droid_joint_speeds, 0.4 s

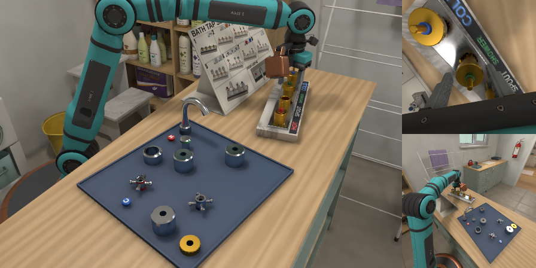R joints -3 18 80 0 81 136, 843 35 80, 0 0 -100, 73 -69 0, 59. Base. Camera 567 -1078 652, -2 82 -58, 100 2 -1

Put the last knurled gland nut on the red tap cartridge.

[0.05, -0.05, -0.15, 0.00, 0.20, -0.14, 0.47, 0.000, 0.000, 0.000]
